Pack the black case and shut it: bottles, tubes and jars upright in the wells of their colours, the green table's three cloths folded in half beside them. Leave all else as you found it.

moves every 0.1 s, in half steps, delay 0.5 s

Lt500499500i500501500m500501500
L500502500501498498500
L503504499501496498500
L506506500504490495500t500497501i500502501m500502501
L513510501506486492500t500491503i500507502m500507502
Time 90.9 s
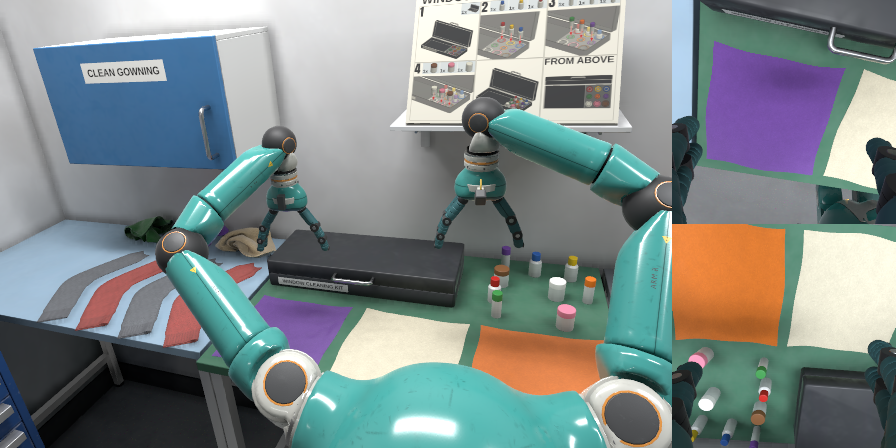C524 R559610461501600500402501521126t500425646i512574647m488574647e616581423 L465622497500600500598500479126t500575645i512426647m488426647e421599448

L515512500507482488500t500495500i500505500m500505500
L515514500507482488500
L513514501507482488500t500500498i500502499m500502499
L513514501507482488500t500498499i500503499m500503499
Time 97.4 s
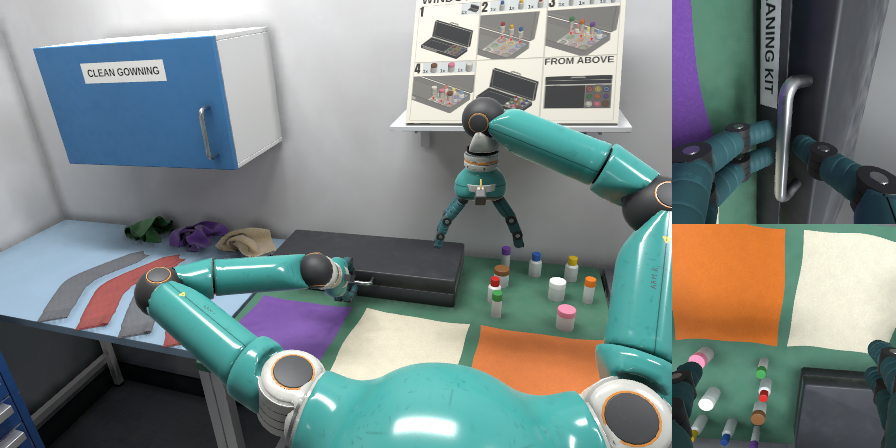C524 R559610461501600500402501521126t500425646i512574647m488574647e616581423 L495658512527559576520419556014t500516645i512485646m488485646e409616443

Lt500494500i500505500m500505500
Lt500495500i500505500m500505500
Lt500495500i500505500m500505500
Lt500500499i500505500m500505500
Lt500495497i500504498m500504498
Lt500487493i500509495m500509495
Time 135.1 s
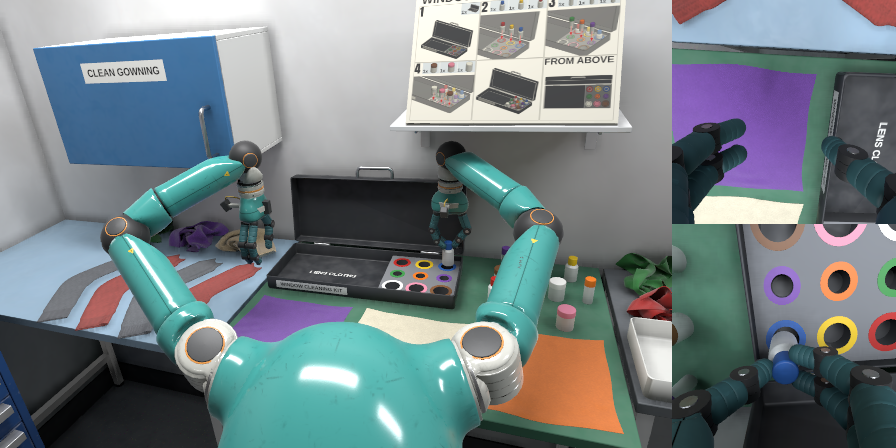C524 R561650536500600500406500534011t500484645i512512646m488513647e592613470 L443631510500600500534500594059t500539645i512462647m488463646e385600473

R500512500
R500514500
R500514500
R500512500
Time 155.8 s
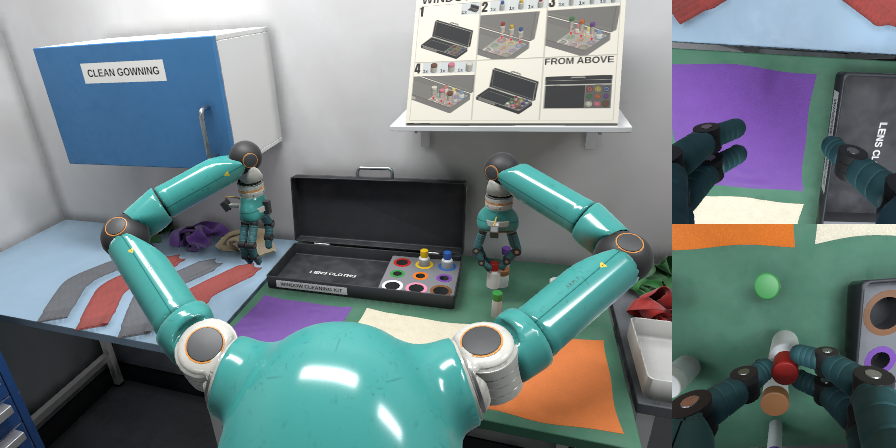C524 R579646504500600500406500533012t500484646i512513646m488513647e617612443 L443631510499600500534500594059t500539645i512462647m488463646e384600473

R436498534
R437498532e454490541
R438498533e454490537
R438498534e449492539
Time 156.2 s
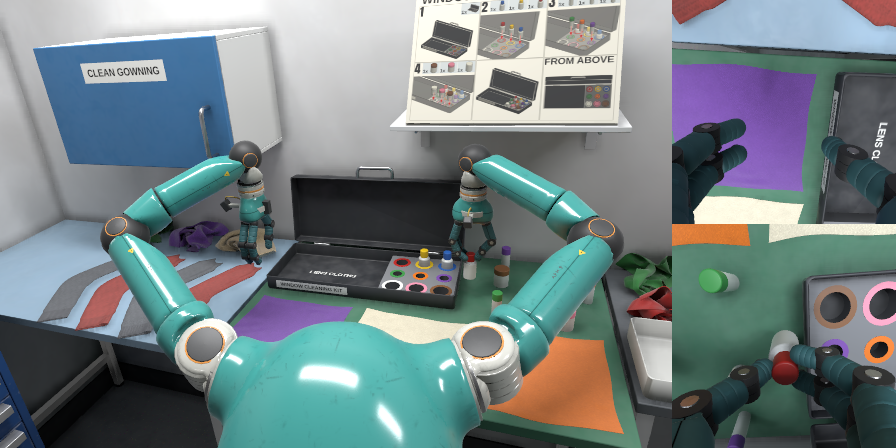C524 R567645510501600500406501534012t500484646i512513646m488513647e611611452 L443631510499600500534500594059t500539645i512462647m488463646e385600473

R436500534e448494536
R438500534
R441498538499500502500i500498500
R452498547
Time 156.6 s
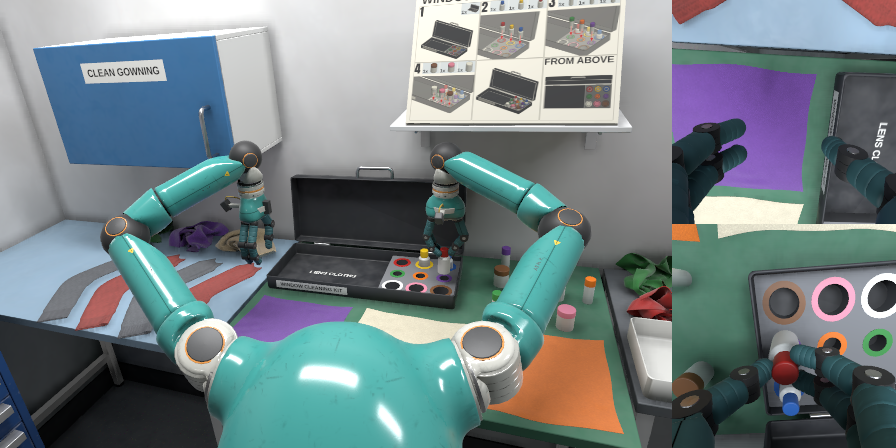C524 R553644517501600500406501534012t500484646i512513646m488513647e601610462 L443631510499600500534500594059t500539645i512462647m488463646e385600473

R469500558
R481500566i500497499
R489502571t500507497i500496498m500492497
R494510560t500508497i500495498
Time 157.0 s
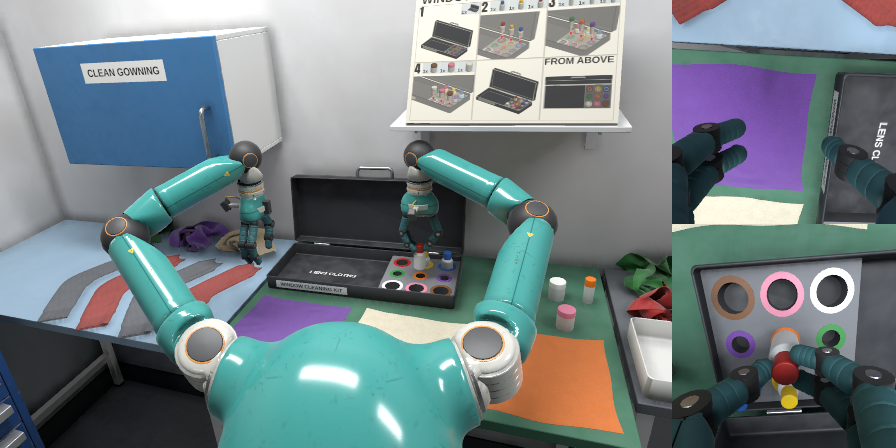C524 R539644525501600500406501534012t500484646i512513646m488513647e589608471 L443631510499600500534500594059t500539645i512462647m488463646e385600473

R497522538m500491497
R500526520t500508497
R501520507
R501512503
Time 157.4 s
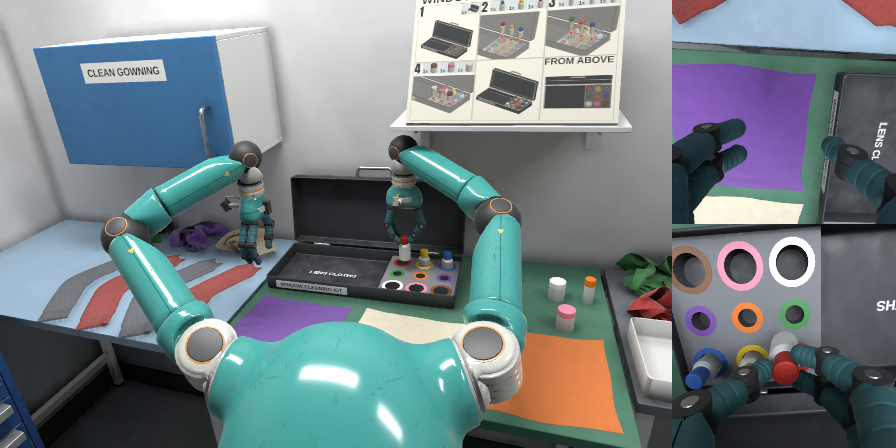C524 R532644538500600499406500534012t500484645i512513646m488513647e574609478 L443631510499600500534500594059t500539645i512462647m488463646e385600473

R500504500502500501500
R500500500
hold
hold
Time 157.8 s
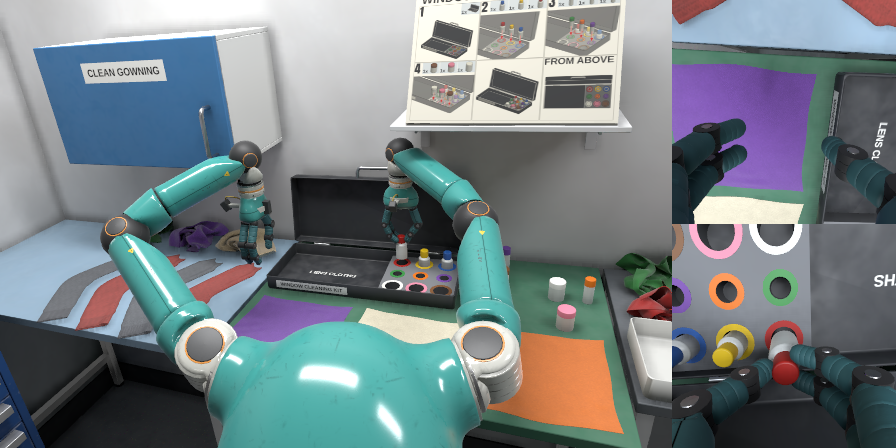C524 R531649545500600499406500534011t500484645i512513646m488512647e564611481 L443631510499600500534500594059t500539645i512462647m488463646e385600473

R500502500
R501504498
R503510499
R502514501
R500518500e506502500
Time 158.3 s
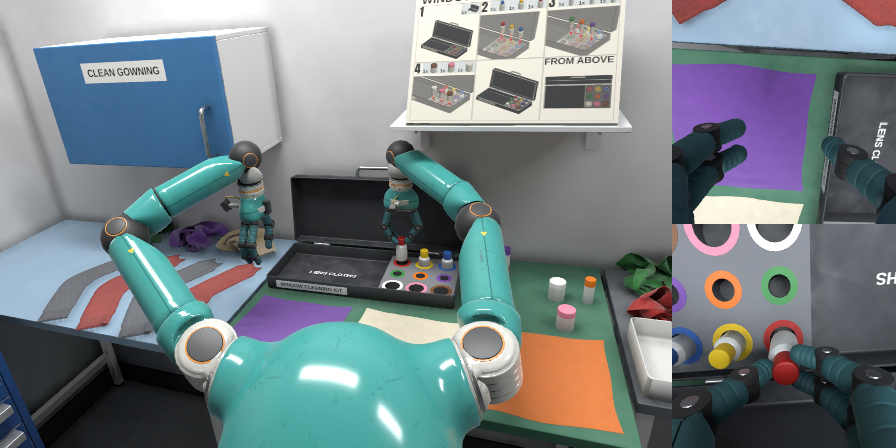C524 R532649545500600500406500534011t500484645i512513646m488512647e565612481 L443631510500600500534500594059t500539645i512462647m488463646e384600473

R498518499
R500514500
R500516500
R500514500
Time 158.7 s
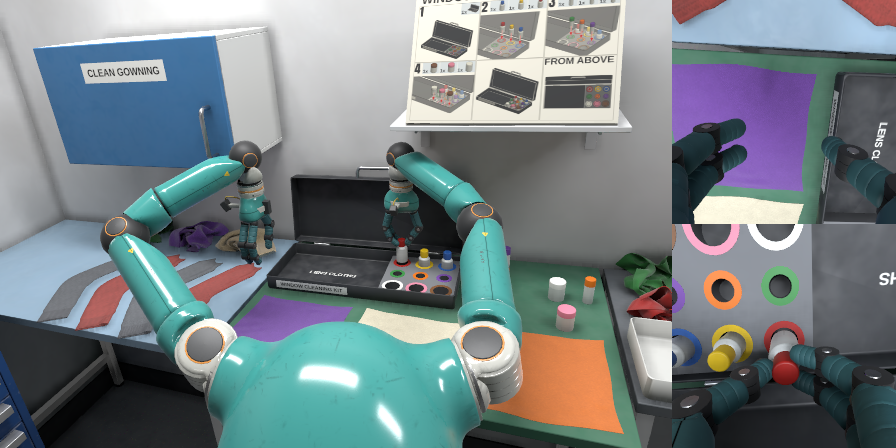C524 R532651545500600500406500534011t500484645i512513646m488512647e566612481 L443631510500600500534500594059t500539645i512462647m488463646e384600473

R500510500
R500506500
R500504500
hold
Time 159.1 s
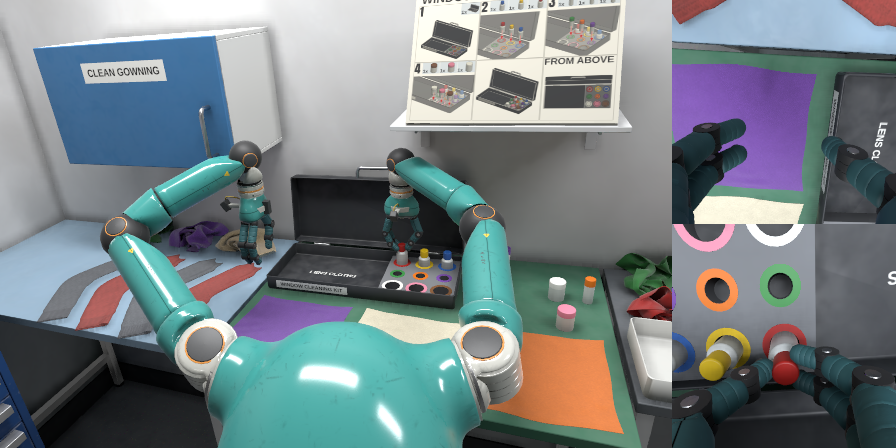C524 R532655545500600500406500534011t500484645i512513646m488512647e568614481 L443631510500600500534500594059t500539645i512462647m488463646e384600473

hold
hold
Rt500504498i500498499m500495498
Rt500499500i500499500m500499500
